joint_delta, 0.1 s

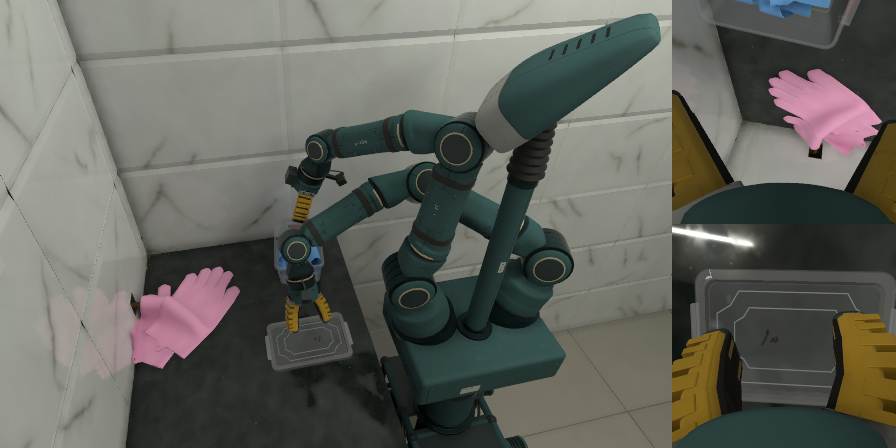R joints -63 77 35 68 -13 69 83, 70 418 95, -43 -7 -90, -17 99 0, 56. L joints -97 35 -137 129 -1 43 -136, 318 401 265, 16 34 -93, -98 13 -12, 87. Torso joints 105. Camera -624 519 1003, 74 -18 -65, -22 -97 1

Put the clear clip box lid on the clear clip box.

R503532493514487459495499 L500500500501500500500500
